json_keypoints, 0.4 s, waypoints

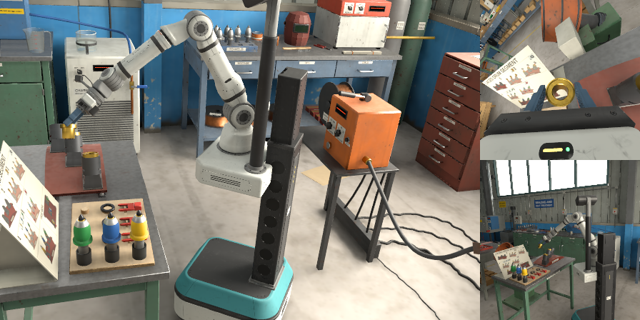R 546 467 270, 40 67 -63, 46 -74 -49, 57. Base. Camera -521 1813 999, 26 -85 -45, -94 -33 8
{"arm": {"points": [497.5, 387.4, 345.1, 527.8, 495.9, 288.7, 563.3, 438.9, 250.8]}, "base": [0.0, 0.0, 0.000]}

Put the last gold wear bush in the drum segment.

{"arm": {"points": [597.1, 277.4, 348.7, 635.6, 378.5, 287.9, 652.0, 330.6, 251.0]}, "base": [0.2, 0.0, 0.000]}
